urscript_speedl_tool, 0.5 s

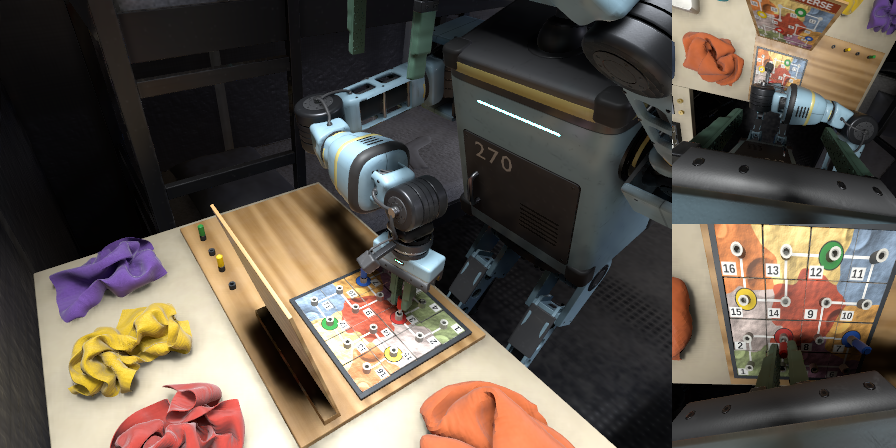R 120 568 523, 0 100 0, -74 0 68, 12. L 62 158 558, 0 100 0, -54 0 84, 110. Base. Camera 637, 0 61 79, 100 -1 0

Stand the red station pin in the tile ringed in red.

speedl(in_tool([0.000, 0.000, 0.024, 0.00, 0.00, 0.00]), a=5) # right
rq_move(240) # right
speedl(in_tool([0.000, 0.000, 0.000, 0.00, 0.00, 0.00]), a=5) # left
rq_move(0) # left
set_base([0.000, 0.000, 0.000])
